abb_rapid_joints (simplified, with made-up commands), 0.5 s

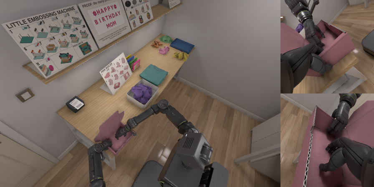R joints 79 32 -103 95 69 -36 15, 517 -17 14, 0 1 -100, 54 84 1, 47, tips 11 10 104, 17 70 105, 3 68 105, -10 69 102, -23 71 92. L joints 70 36 -85 73 113 -61 -70, 543 118 23, 0 -2 -100, 8 100 -2, 13, tips 14 -29 103, 18 -55 104, 3 -55 104, -10 -56 101, -23 -56 92. Torso joints 724. Base. Camera 246 322 1169, 28 -57 -77, -82 -56 12
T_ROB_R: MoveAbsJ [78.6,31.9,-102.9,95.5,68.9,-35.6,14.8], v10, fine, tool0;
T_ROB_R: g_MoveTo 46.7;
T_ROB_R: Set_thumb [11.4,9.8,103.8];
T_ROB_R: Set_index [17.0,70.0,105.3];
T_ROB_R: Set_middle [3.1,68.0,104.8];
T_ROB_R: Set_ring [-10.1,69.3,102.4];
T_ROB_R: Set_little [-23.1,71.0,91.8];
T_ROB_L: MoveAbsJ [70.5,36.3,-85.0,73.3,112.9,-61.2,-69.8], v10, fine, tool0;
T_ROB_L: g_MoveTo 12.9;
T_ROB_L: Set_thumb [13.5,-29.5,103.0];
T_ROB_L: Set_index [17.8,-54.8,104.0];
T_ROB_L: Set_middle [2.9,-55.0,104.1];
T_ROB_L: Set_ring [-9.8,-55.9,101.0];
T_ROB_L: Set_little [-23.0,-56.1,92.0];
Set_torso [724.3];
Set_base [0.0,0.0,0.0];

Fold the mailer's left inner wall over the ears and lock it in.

T_ROB_R: MoveAbsJ [77.7,31.6,-103.4,94.4,68.6,-34.8,14.4], v20, fine, tool0;
T_ROB_R: g_MoveTo 44.4;
T_ROB_R: Set_thumb [12.4,12.3,104.3];
T_ROB_R: Set_index [17.2,70.0,105.7];
T_ROB_R: Set_middle [3.3,68.3,105.3];
T_ROB_R: Set_ring [-10.1,69.5,102.4];
T_ROB_L: MoveAbsJ [70.5,36.0,-85.1,72.7,112.9,-61.3,-69.9], v10, fine, tool0;
T_ROB_L: g_MoveTo 0.1;
T_ROB_L: Set_thumb [14.3,-55.6,90.9];
T_ROB_L: Set_index [17.0,-38.2,98.9];
T_ROB_L: Set_middle [3.8,-44.9,101.2];
T_ROB_L: Set_ring [-9.8,-52.9,101.1];
T_ROB_L: Set_little [-23.0,-51.0,92.0];
Set_torso [723.4];
Set_base [-0.1,0.0,0.0];
